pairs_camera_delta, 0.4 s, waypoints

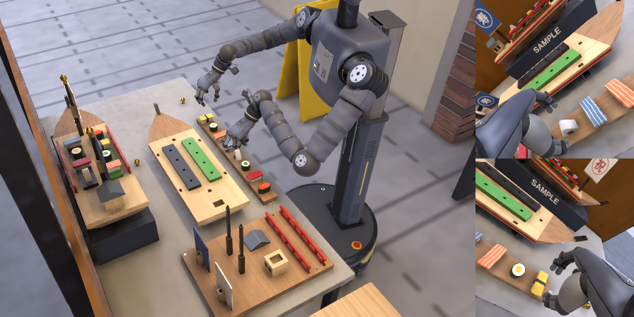R -122 -246 1913, 2 74 67, -89 31 -32, 42, tips 15 19 124, 24 76 125, 7 75 126, -10 40 66, -21 39 60. L -4 -49 1756, 1 74 67, 87 -33 35, 60, tips 15 -10 124, 24 -87 126, 6 -84 125, -10 -40 66, -21 -39 60. Base. Camera 1205, -1 -74 -67

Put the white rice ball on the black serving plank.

R: position x=-13 y=+24 z=+3 rotation rx=+0.0 ry=-2.3 rz=-1.2 grip=+1 thumb thumb_x=+0 thumb_y=+0 thumb_z=+0 index index_x=+0 index_y=+0 index_z=+0 middle middle_x=+0 middle_y=+0 middle_z=+0 ring ring_x=+0 ring_y=+0 ring_z=+0 little little_x=+0 little_y=+0 little_z=+0 | L: position x=+1 y=+2 z=+2 rotation rx=+0.1 ry=+0.0 rz=+0.0 grip=-29 thumb thumb_x=+0 thumb_y=-13 thumb_z=+0 index index_x=+0 index_y=+18 index_z=+0 middle middle_x=+0 middle_y=+12 middle_z=+0 ring ring_x=+0 ring_y=+0 ring_z=+0 little little_x=+0 little_y=+0 little_z=+0 | base forward=+0 left=+0 turn_left=+0.0
